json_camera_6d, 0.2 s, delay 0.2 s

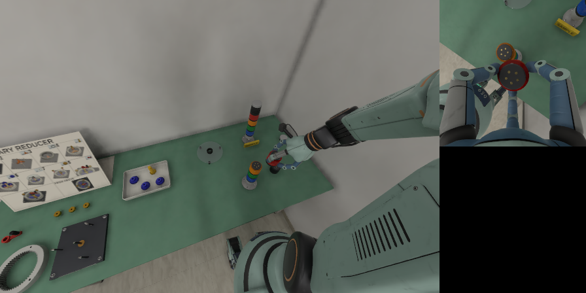R 217 49 573, -43 40 81, 86 -10 50, 45, tips 0 -30 145, 29 16 146, -25 14 145. Base. Camera 748, 0 -59 -81
{"arm": {"position": [0.217, 0.049, 0.573], "rotation": [-0.285, -0.911, 0.300, 0.859, -0.104, 0.501], "gripper": 0.045, "thumb": [0.000, -0.030, 0.145], "index": [0.029, 0.016, 0.146], "middle": [-0.025, 0.014, 0.145]}, "base": [0.000, 0.000, 0.000]}

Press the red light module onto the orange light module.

{"arm": {"position": [0.212, 0.061, 0.554], "rotation": [-0.280, -0.909, 0.309, 0.859, -0.093, 0.504], "gripper": 0.030, "thumb": [0.000, -0.008, 0.135], "index": [-0.001, -0.003, 0.129], "middle": [0.002, 0.003, 0.131]}, "base": [0.000, 0.000, 0.000]}
